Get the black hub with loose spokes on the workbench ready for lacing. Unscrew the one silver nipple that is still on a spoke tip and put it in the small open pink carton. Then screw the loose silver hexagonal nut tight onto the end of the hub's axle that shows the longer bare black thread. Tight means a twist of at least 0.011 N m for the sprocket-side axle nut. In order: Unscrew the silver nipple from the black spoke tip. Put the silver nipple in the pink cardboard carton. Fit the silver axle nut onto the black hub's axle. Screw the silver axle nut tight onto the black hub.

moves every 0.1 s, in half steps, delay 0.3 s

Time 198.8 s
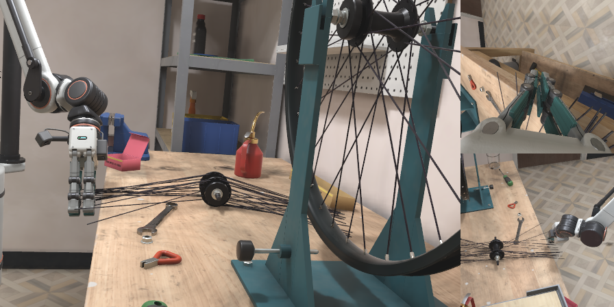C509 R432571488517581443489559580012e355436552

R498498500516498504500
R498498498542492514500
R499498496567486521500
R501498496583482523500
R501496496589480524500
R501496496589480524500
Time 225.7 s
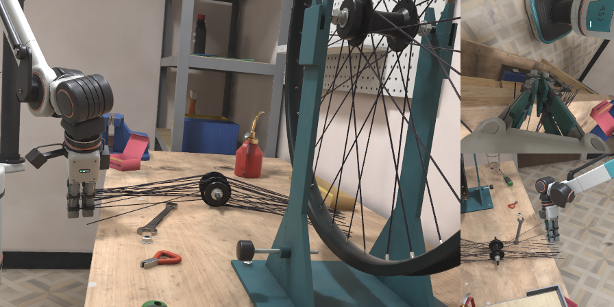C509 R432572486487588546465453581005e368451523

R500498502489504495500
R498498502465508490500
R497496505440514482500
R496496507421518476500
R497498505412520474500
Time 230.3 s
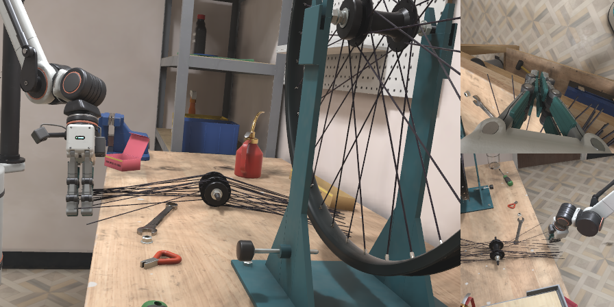C509 R431572487513590459484543589005e352435550

hold
hold
hold
R498498500516496504500
R500498498542490514500
R500496498567486521500
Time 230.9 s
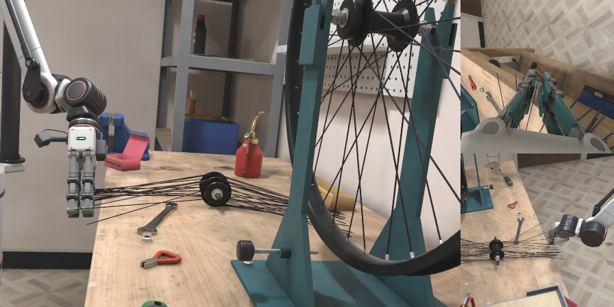C509 R431572487517581443489559580013e355436552

R501496496583482525500
R501496496589480524500
R501496496589480524500
R501496496575482521500
R499498496556486517500
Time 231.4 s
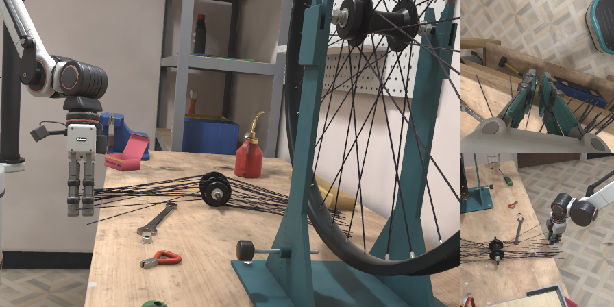C509 R432572487507599487475515596013e353437545

R496498501535492510487
R498498502
hold
hold
R500498502488504497500
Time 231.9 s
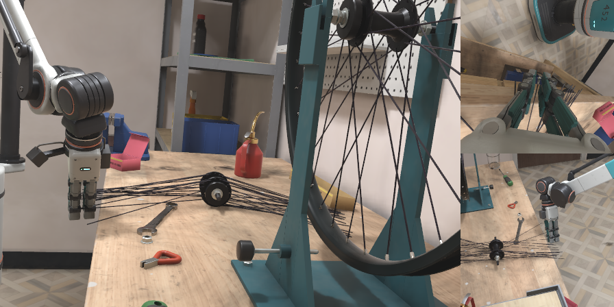C509 R432572486488588545465454581013e368450524

R498496502465508490500
R497496503440514482500
R497496505421518476500
R497496505412520474500
R495498505408520473500
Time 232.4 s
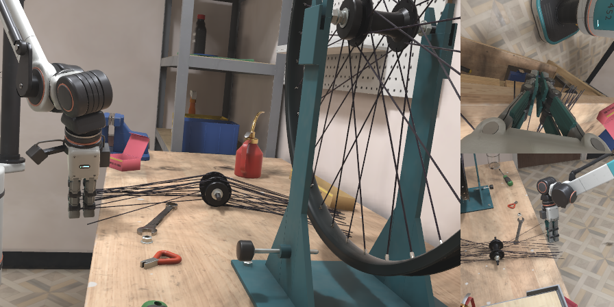C509 R432572486491591540466459585005e365447528

R497498503417518475500
R499496504437512480500
R500496500462508487510
R498496500485504495507
hold
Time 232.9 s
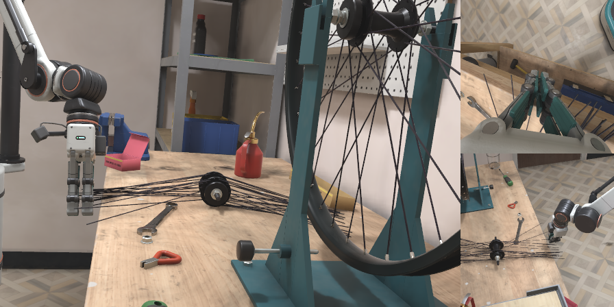C509 R431572487513590459484543589005e352435550

hold
R498498500515496505500
R500500500542490514500
R498498498567486519500
R499496496581482522500
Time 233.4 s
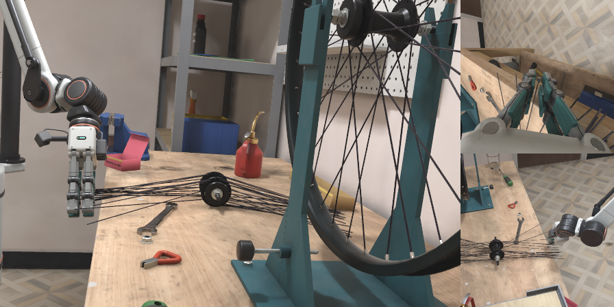C509 R431571487517581443490558580013e355436552

R501496494587480524500
R501498496589478524500
R499498496577482522500
R498496498558488517500
R498496502535492510487
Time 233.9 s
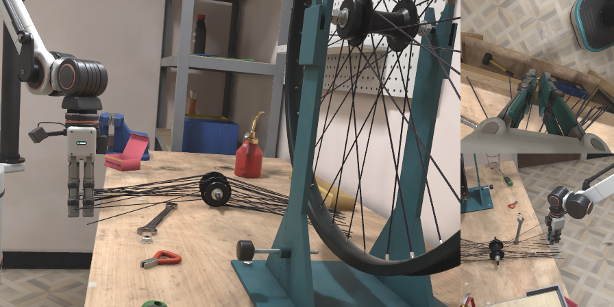C509 R432572487503600503471498596013e356439540

R498498502
hold
hold
hold
hold
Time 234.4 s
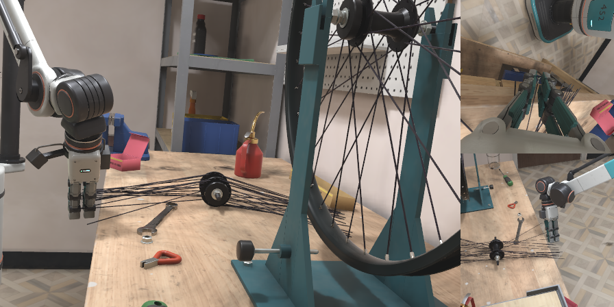C509 R432572486488588546465453581011e368451523

R498498502488502497500
R498496502465508490500
R497496503440514482500
R497496505421518476500
R497496505412520474500
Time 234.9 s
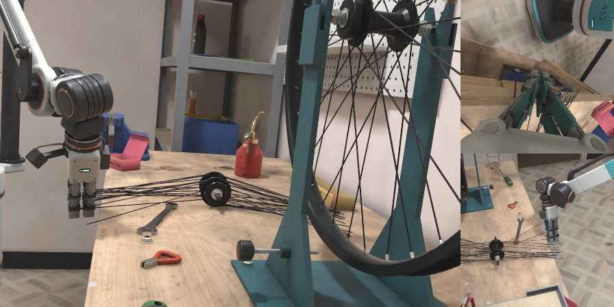C509 R432572486489588545465454581005e368450524

R497498505408520473500
R497498503417518475500
R497496503439512480500
R500496502462508487510
R500496502483504494507
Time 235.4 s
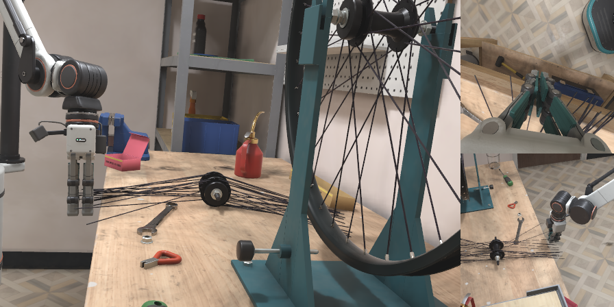C509 R431572487510596473479529593005e352436548

hold
R496498499
R497498497518496504500
R498500498544490514500
R498498498567486521500
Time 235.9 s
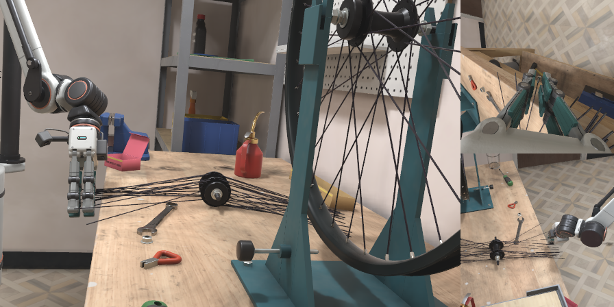C509 R432571488517580443490559580013e355436552

R501496496581482522500
R501496496587480524500
R501496496589478524500
R499498496577482522500
R498498498556486517500
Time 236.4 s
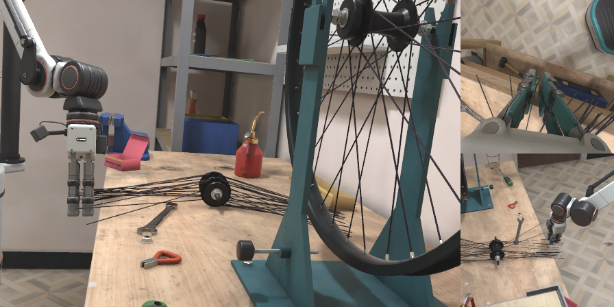C509 R432572487507599486476515596013e353437545

R498496502535492510500
R498496502
R498498502504500501500
hold
hold
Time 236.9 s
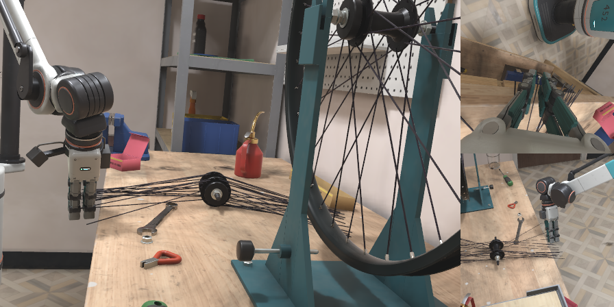C509 R432572486488589545465454581013e368450524

R498498500500500500487
R498498500
hold
hold
R498496500486502497500
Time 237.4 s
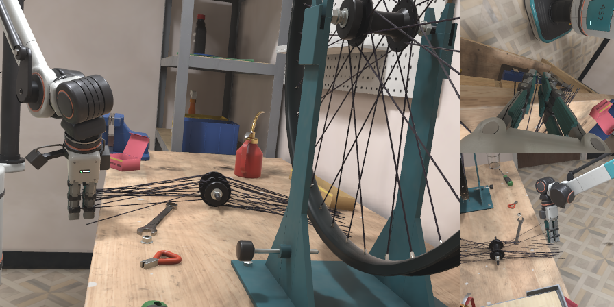C509 R432572486488588547465452581013e369451523

R498496502463508490500
R497496505438514482500
R497496505419518478500
R495498505412520474500
R497498503410520473500
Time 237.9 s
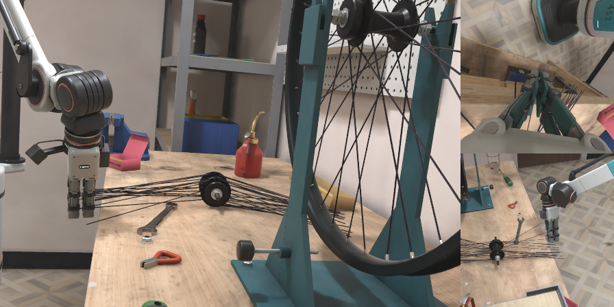C509 R432572486492593536466464587005e365447528

R497496503419516476500
R499496504437512480500
R500498502462508487510
R498498502485502495507
R496496501496500499500
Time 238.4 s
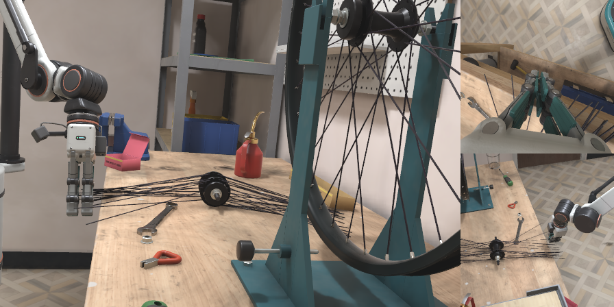C509 R431572487513590459483543589005e352435550

hold
R498498500
hold
R498498498516498504500
R498498498542492512500
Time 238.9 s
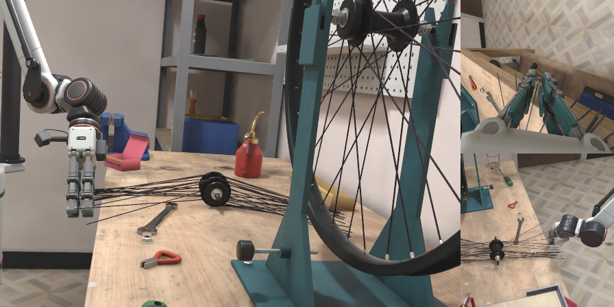C509 R431572487516580443489559580014e355436552

R497498497567486519500
R499498496583482525500
R501496496588480526500
R501496496589480524500
R499496496577482522500
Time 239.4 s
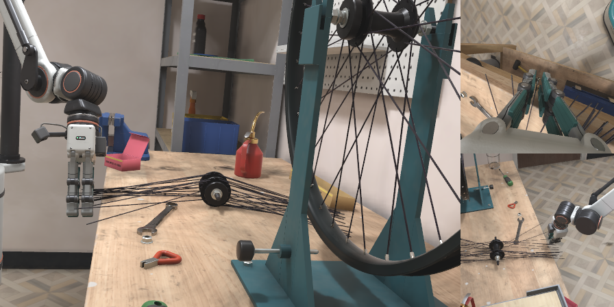C509 R431572487511595469480532593013e352436549

R498498498556486515500
R498498500533492509487
R498498502513498505500
R500498502504500501500
hold
